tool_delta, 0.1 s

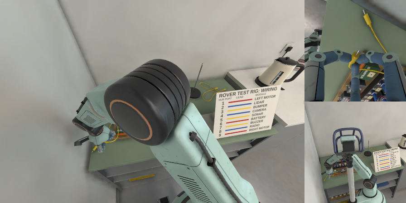R -255 607 273, -7 99 10, -5 -10 99, 12, tips 0 -16 131, 10 7 131, -12 7 132. Base. Camera 1554, 0 73 68, 100 0 0

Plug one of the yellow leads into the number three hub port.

R486496491506499533488t500505497i499494497m503493496 B500500500
